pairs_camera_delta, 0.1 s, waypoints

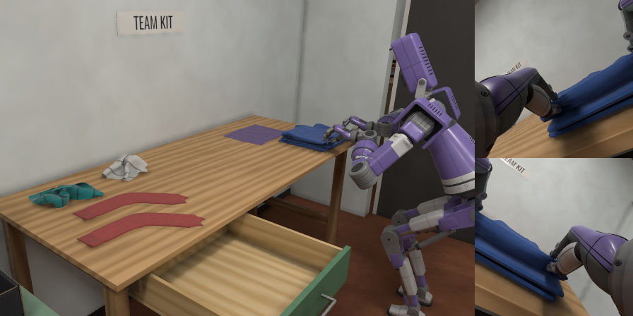R 568 -151 2241, -65 42 63, -50 -87 7, 3, tips 15 33 125, 22 51 126, 2 50 127, -13 47 122. L 455 -99 2096, -65 42 64, 50 86 -6, 2, tips 15 -33 125, 22 -51 126, 2 -50 127, -13 -48 122. Base. Camera 1491, 3 -94 -35

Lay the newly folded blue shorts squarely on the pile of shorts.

R: position x=+2 y=+7 z=+1 rotation rx=+1.1 ry=-0.4 rz=+1.0 grip=-3 thumb thumb_x=+5 thumb_y=+38 thumb_z=-17 index index_x=-4 index_y=-23 index_z=-11 middle middle_x=+4 middle_y=-13 middle_z=-7 ring ring_x=+0 ring_y=+0 ring_z=+0 | L: position x=+2 y=+7 z=+1 rotation rx=+0.9 ry=-0.4 rz=+1.2 grip=-2 thumb thumb_x=+4 thumb_y=-38 thumb_z=-18 index index_x=-3 index_y=+23 index_z=-11 middle middle_x=+3 middle_y=+13 middle_z=-7 ring ring_x=+0 ring_y=+1 ring_z=+0 | base forward=+0 left=+0 turn_left=+0.0
